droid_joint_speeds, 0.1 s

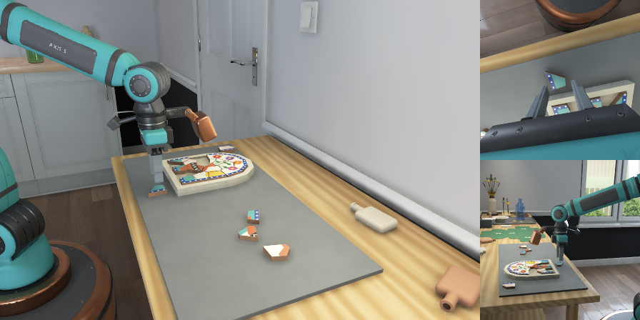R joints 56 -11 124 0 67 -31, 312 -377 839, 0 0 -100, 44 90 0, 45. Camera -158 -1074 1204, 69 62 -38, 67 -75 0

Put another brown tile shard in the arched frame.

[0.00, 0.00, 0.00, 0.00, 0.00, -0.05, 0.59]
